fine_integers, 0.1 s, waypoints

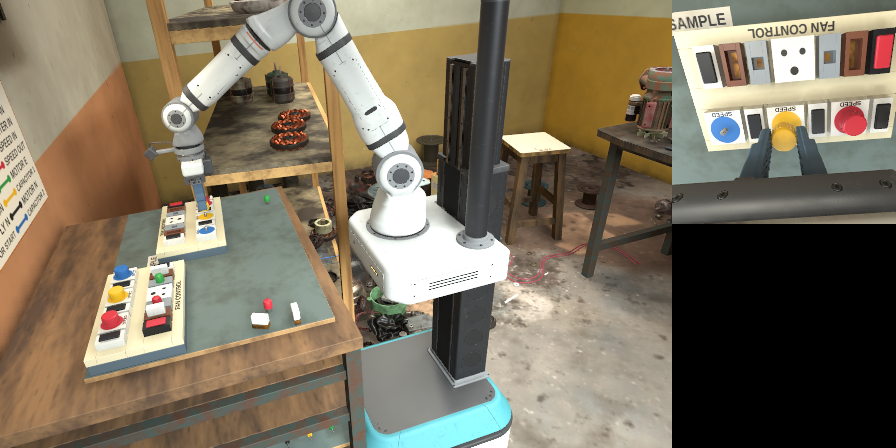R 535 -126 103, -1 0 -100, -2 -100 0, 26. Base. Camera 485 962 566, -23 -85 -47, -95 30 -7
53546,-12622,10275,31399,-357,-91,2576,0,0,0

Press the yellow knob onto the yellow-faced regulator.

53480,-12953,10272,31388,-584,-23,1691,67,0,0
